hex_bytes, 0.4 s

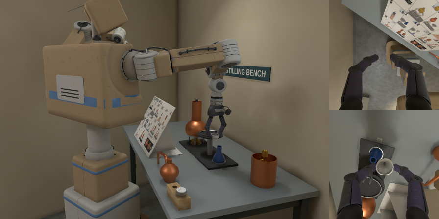R 238 364 1149, 0 100 0, -87 0 -50, 35, tips 0 -25 146, 0 27 146. L -254 174 1559, 0 100 0, 78 0 -63, 26, tips 0 22 146, 0 -21 147. Base. Camera 525, 0 21 98, 100 1 0

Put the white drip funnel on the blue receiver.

79467E7FA800800800D688008008008008008008057FC803800800800CAD800800800800800800800800800
